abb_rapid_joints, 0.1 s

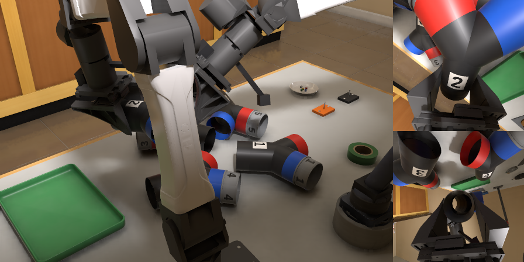R joints 57 22 86 25 76 -13, 316 152 132, 18 73 -66, -97 24 0, 59. L joints -3 16 89 75 79 34, 372 256 118, 1 -20 -98, -60 78 -16, 60. Camera -314 537 545, 72 -45 -53, -53 -85 0
T_ROB_R: MoveAbsJ [56.8,22.3,86.0,24.9,75.5,-12.9], vmax, fine, tool0;
T_ROB_R: g_MoveTo 58.6;
T_ROB_L: MoveAbsJ [-2.5,16.2,88.6,75.2,78.6,34.4], vmax, fine, tool0;
T_ROB_L: g_MoveTo 60.5;

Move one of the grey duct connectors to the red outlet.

T_ROB_R: MoveAbsJ [57.3,22.3,86.2,24.5,77.2,-13.1], vmax, fine, tool0;
T_ROB_R: g_MoveTo 48.5;
T_ROB_L: MoveAbsJ [-2.5,16.2,88.6,74.7,78.4,33.9], vmax, fine, tool0;
T_ROB_L: g_MoveTo 50.5;
